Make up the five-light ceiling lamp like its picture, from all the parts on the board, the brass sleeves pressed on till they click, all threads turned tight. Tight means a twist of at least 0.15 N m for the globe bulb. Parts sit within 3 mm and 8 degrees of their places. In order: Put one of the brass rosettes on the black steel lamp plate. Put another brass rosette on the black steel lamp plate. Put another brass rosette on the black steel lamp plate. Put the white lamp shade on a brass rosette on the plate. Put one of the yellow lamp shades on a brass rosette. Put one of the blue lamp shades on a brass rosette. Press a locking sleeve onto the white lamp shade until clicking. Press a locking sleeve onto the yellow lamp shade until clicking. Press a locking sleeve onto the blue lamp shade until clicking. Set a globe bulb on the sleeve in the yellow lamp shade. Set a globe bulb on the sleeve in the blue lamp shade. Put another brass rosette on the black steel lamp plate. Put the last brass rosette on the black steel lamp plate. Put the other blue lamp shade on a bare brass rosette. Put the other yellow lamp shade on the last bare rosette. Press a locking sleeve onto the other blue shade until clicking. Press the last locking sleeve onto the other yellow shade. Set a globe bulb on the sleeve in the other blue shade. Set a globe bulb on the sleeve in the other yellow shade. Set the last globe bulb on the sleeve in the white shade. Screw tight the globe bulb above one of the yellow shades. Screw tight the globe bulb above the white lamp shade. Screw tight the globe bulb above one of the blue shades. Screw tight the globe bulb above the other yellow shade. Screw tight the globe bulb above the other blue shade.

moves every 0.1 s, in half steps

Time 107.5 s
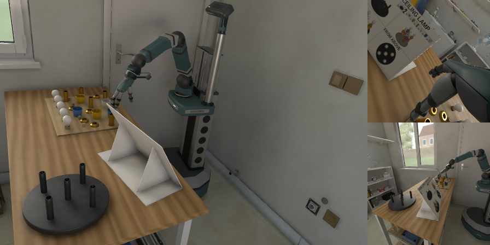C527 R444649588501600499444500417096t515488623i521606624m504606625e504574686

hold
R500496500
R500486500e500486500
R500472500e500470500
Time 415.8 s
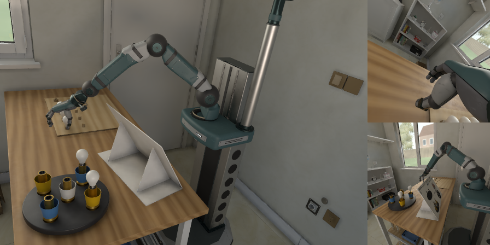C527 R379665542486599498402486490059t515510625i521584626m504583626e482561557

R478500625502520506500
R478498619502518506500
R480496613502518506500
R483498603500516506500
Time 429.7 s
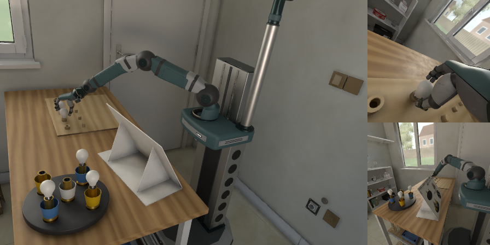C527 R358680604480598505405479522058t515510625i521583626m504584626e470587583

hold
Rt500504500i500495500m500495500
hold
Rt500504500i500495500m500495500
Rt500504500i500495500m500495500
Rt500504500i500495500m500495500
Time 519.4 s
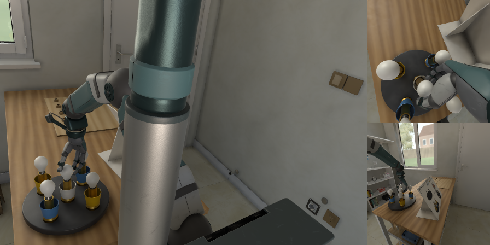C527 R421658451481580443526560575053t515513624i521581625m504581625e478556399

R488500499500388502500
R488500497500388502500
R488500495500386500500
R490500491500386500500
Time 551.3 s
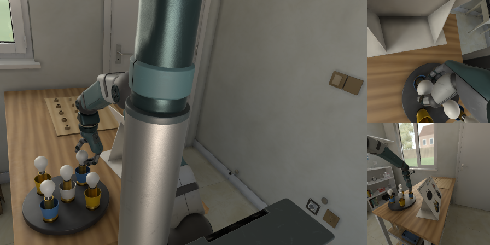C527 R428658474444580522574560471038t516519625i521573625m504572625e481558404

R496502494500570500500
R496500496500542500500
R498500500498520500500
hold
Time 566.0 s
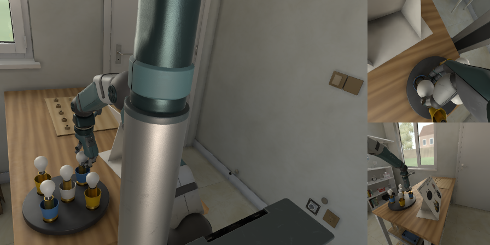C527 R427659474454580539561561449036t507520623i523571625m504571625e480559403

Rt515522495i497486496
hold
R500500502500502500500t517521495
hold
Rt518521495
Rt509511499i498492499m500498499
Rt499500500i500499500m500501500
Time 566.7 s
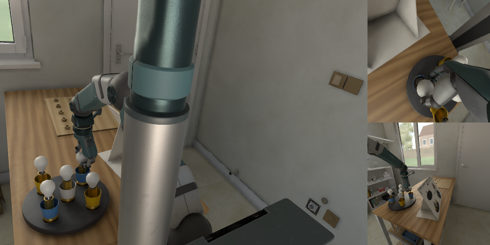C527 R427659474455580540560560447036t508520623i523572625m504571625e479559403

Rt499498500i500502500m500502500
Rt500496500i500504500m500504500
Rt503491500i500510500m500511500
Rt507491501i499510500m500511501
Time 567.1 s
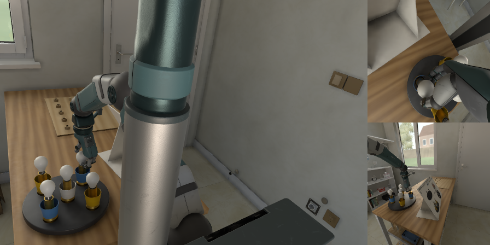C527 R427659474455580540559560446046t507516624i523577626m504576625e480559403

Rt506495501i499506500m500507501
Rt505499501m500502500
Rt503501500i499499500
hold
hold
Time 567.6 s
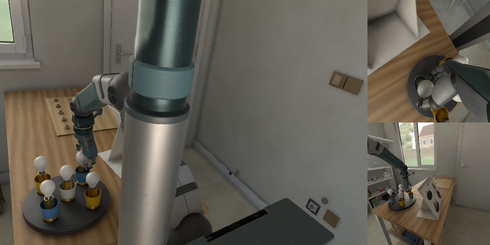C527 R427659474455580541559560446056t515511624i521582626m504583625e480559403

hold
R504494498
R506484494
R506464494
R504442496
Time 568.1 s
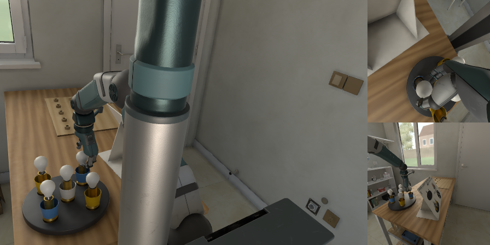C527 R428655473455580541559560447056t515511624i521582626m504583625e481557402

R502436498500486500500
R500444498500460500500
R496458498500432500500
R492476498500406500500
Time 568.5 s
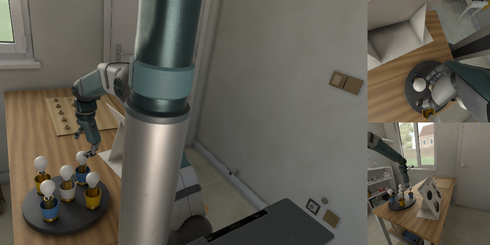C527 R428643472446580527571560465056t515511624i521582626m504583625e484552399

R488486495500390500500
R484492495500386500500
R480494495500386500500
R476498495500386500500
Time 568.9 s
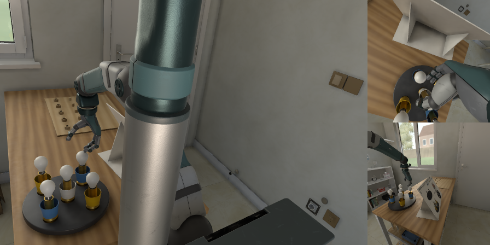C527 R425641469444580479574560529056t515511624i521582626m504583625e484554401

R474498495500386500500
R472498495500386500500
R470498492500386500500
R470498490500384500500
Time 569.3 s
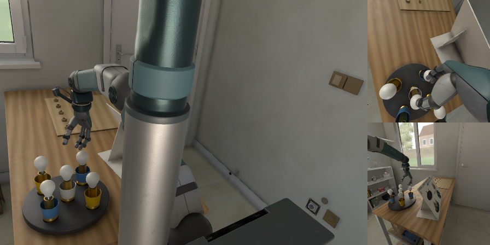C527 R420641467479580443528560575056t515511624i521582626m504583625e479561405

R471498488500384500500
R471498488500386500500
R469498486500388500500
R471498484500386500500
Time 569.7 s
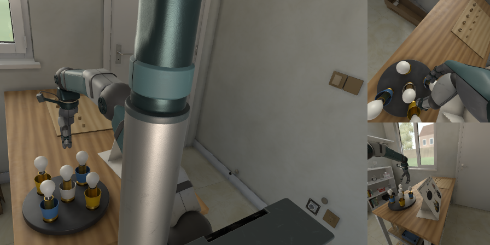C527 R415640464528580447463560570056t515511624i521582626m504583625e472569407

R473498483500384500500
R475498483500386500500
R477498481500388500500
R479498479500388500500
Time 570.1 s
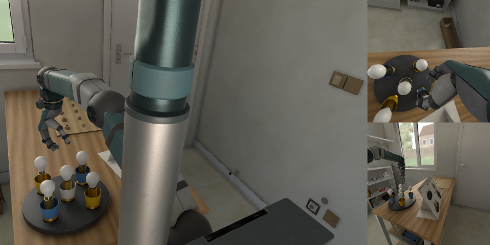C527 R411640462559580486422560518056t515511624i521582626m504583625e467573405

R481496479500386500500
R483496481500386500500
R485498481500386500500
R487496481500386500500
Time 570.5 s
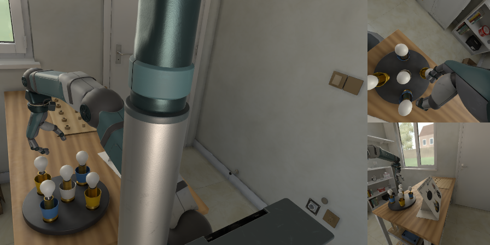C527 R407639459549580535435560454056t515511624i521582626m504583625e465569399

R489496483500386500500
R489496485500386500500
R489496487500386500500
R491496489500386500500
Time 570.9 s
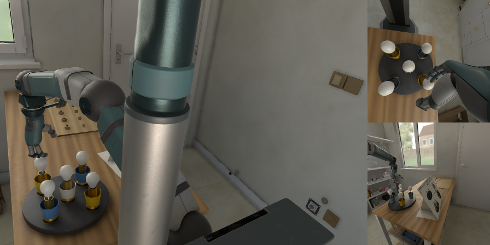C527 R403638457506580560491560421056t515511624i521582626m504583625e466562394

R490498491500390500500
R490500491500398500500
R490504493500418500500
R492510496500452500500
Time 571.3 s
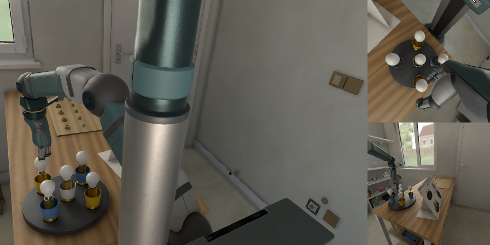C527 R399639455464580549547561436056t515511624i521582626m504583625e469558392

R496510498500478500500
hold
hold
R500500500
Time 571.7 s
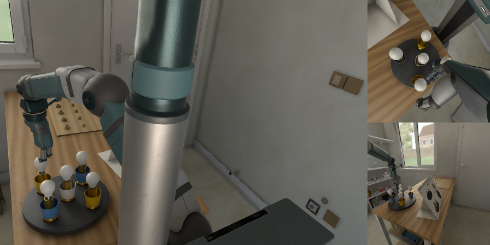C527 R398640454460579545553561441056t515511624i521582626m504583625e469558392

hold
R500506500t500503500i500498500m500499500
R500514498498500498500t501509500i500494500m500497500
R500530498t500504500i500497500m500499500
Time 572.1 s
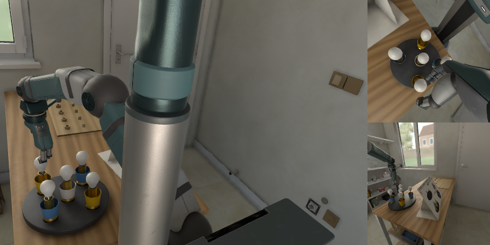C527 R398642454460580545553560440049t515516624i521579626m504581625e468559392

R500546500t500499500i500501500m500499500
R502554500i500502500
R502552500
R498544502t500499500
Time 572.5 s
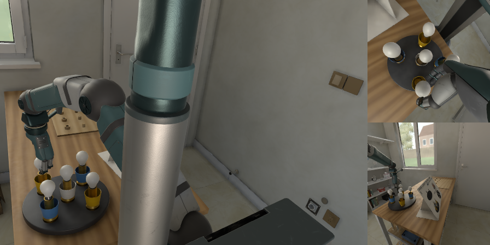C527 R398653454461580545553560440052t515513624i521580626m504581625e466562394

R496530506
R496516506
R498506504
hold
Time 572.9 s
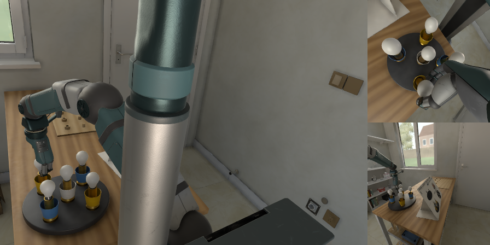C527 R397656455460580545553560440052t515513624i521580626m504581625e465565395

R500500500
hold
Rt500505500i500495500m500495500
hold
Rt500505500i500495500m500495500
Rt500504500i500494500m500495500
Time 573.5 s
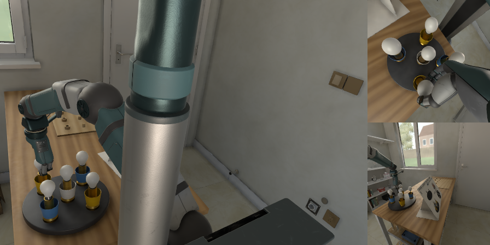C527 R397656455460580545553560440043t515517624i521575626m504576625e465565395

Rt500499500i500494500m500495500
Ri500499500m500495500
Rm500495500
Rt500505499i500496499m500500499
Rt501510499i500492499m500498499
Rt501511499i499492499
R500502500500508500500i499492499m501496499
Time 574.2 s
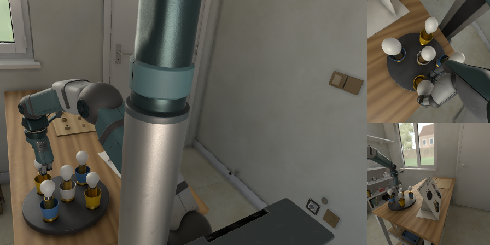C527 R397656455460580545553560440039t515518624i522573626m504572625e465565395

R498504498500520500500
R496506498500542500500i500491498
R492506496500570500500t501512498m500496499
R490504497502592500500t502513498i499491498
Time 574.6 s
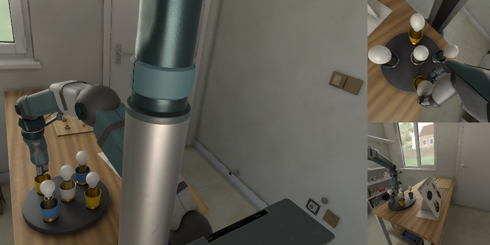C527 R397657455476580555533560427039t514518624i522571625m504571625e463567395

R488504499502604500500t502514497
R486504501500612500500
R486504503500614500500
R488504505502614500500
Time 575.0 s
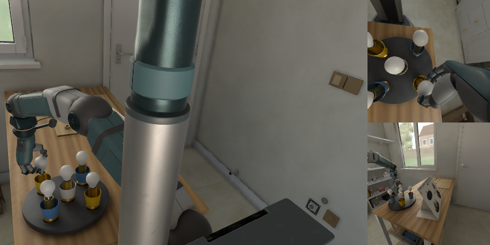C527 R396657454523580555471560426039t514518624i521571625m504571625e458576397

R489504509502614500500
R491504512502614500500
R495504514502614500500
R497504514502614500500
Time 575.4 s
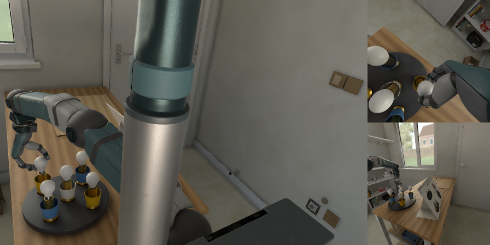C527 R396657455557580520425560472039t514518624i521571625m504571625e456587401

R499504514500614500500
R503504514500614500500
R507504512500614500500
R509504512500614500500
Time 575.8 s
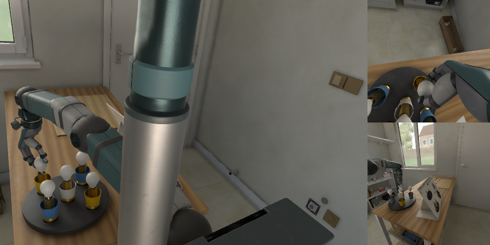C527 R395657456553580472429560537039t514518624i521571625m504571625e457591405

R511504511500614500500t503514498
R514504507500614500500
R514504505498614498500
R514504503498612498500
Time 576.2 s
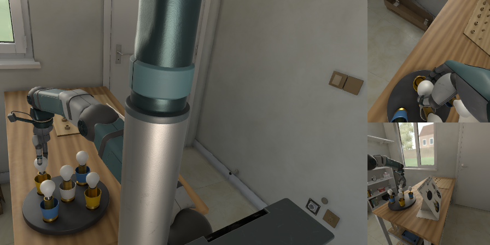C527 R396657457515580442480560578038t515518624i521571625m504571625e462583406

R514504499500614498500
R514504495500614500500
R514504493500614500500
R511504491498612498500
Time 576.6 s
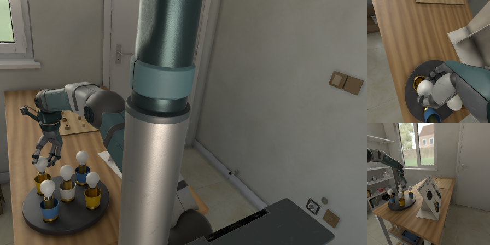C527 R397657457466580451544560566039t515518624i521571625m504571625e466571403

R509504488498612498500
R507504486498614498500
R505504486500614500500
R501504486500608500500
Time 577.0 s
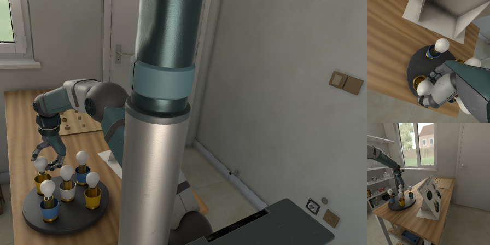C527 R398658456440580492579560511038t515518624i521571625m504571625e468565399

R499504488500600498500
R497504490498582498500
R496504494500558500500
R496504496500532500500
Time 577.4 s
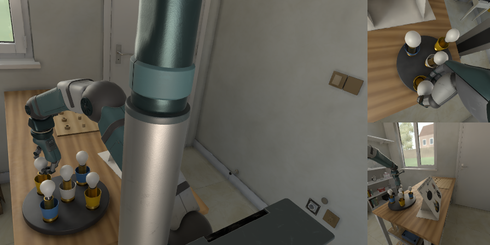C527 R398658455446580527572560464038t515518624i521571625m504571625e466564396

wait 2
R498504500500500500500
hold
Rt501507499i500496499m500499500
Rt500501500i500500501m500500501
Rt500498500i500502500m500502500
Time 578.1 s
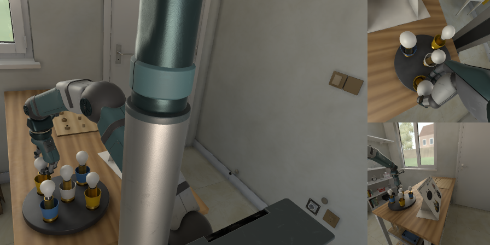C527 R398658455448580530570560460040t516516624i521572626m504571625e466564396

Rt500496500i500504500m500504500
R500502502t500494500i500508500m500509500
Ri500508500
Rt500499500i500505500
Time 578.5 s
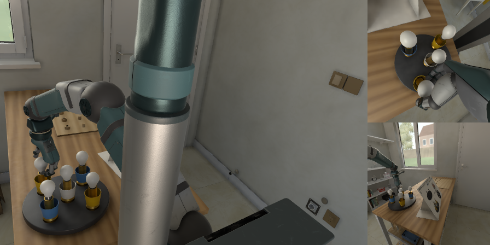C527 R397658455448580529570560460054t516511624i521580626m504579625e466565396

Rt500502500i500501500
R500498500500492500500
R502496502500480500500
R502496504500458500500
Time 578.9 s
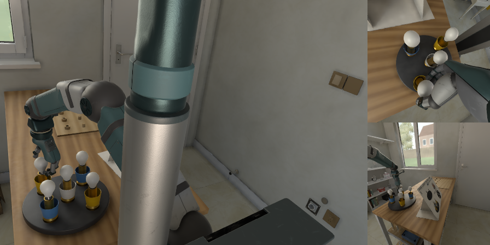C527 R397658455445580524574560468052t516513624i521580626m504580625e466564396

R502496508500430500500
R501498512500408500500
R499500512500396500500
R495500512500390502500
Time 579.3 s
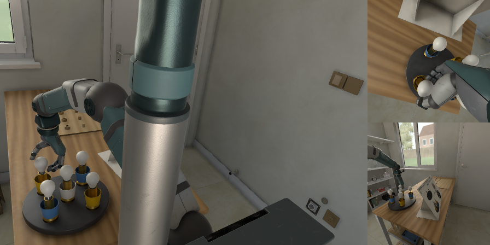C527 R397657456443580483577560522052t516513624i521580626m504580625e467566399

R493500510500388502500
R491500510500388500500
R490500507500388500500
R490500505500386502500
